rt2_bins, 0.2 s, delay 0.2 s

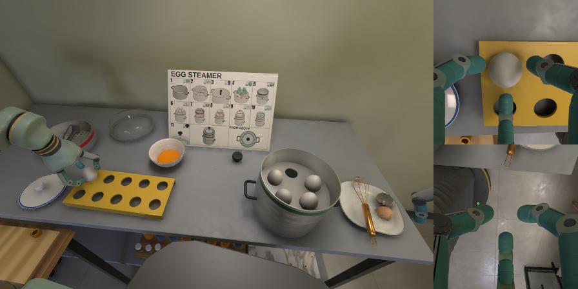R 350 -343 217, -1 0 -100, -31 -95 1, 30, tips 0 -23 146, 20 12 146, -20 12 146. L 381 539 65, 23 1 -97, 58 -80 13, 50, tips 0 33 147, 29 -16 147, -28 -16 146. Base. Head 14 44. Camera 104 21 570, 70 17 -70, 24 -97 0

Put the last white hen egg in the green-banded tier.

0 128 128 128 128 128 128 200 128 128 128 128 128 128 128 128 128 128 128 128 128 128 128 173 128 125 128 125 130 128 131 130 128 128 128 128 128 128
